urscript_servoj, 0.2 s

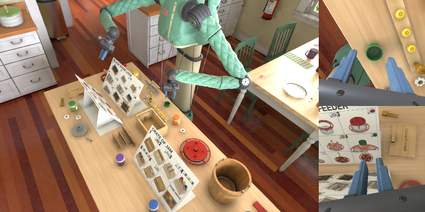R joints 53 46 -70 129 29 -81 -116, 686 -99 1111, 63 14 -76, 22 -98 0, 15. L joints -27 50 -9 140 34 -95 -88, 352 357 910, 3 4 -100, 79 -62 0, 52. Torso joints 888. Base. Camera 1124 1255 2053, -41 -55 -73, -83 56 5
servoj([0.9260, 0.7946, -1.2181, 2.2481, 0.5083, -1.4119, -2.0284]) # right
rq_move(219) # right
servoj([-0.4676, 0.8766, -0.1489, 2.4389, 0.6014, -1.6531, -1.5316]) # left
rq_move(135) # left
set_torso([0.888])
set_base([0.000, 0.000, 0.0000])

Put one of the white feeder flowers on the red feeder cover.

servoj([-0.3337, 0.8210, -0.2952, 2.4353, 0.5993, -1.7287, -1.5828]) # left
rq_move(126) # left
